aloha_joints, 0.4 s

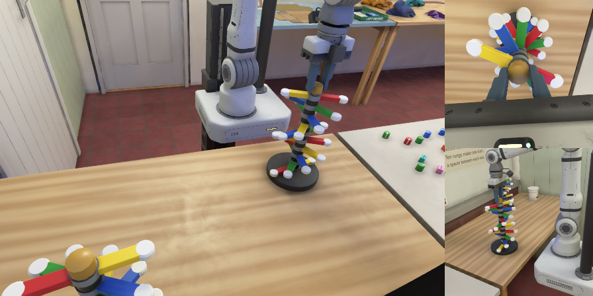R joints -11 -5 111 0 74 8, 421 70 1202, 0 0 -100, -5 100 0, 31. Torso joints 520. Base. Camera 983 -379 1522, -73 26 -63, 30 95 5
[-0.191, -0.091, 1.943, -0.001, 1.286, 0.144, 0.29, 0.520, 0.000, 0.000, 0.000]

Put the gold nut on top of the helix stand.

[-0.191, -0.088, 1.951, -0.002, 1.276, 0.241, 0.24, 0.520, 0.000, 0.000, 0.000]
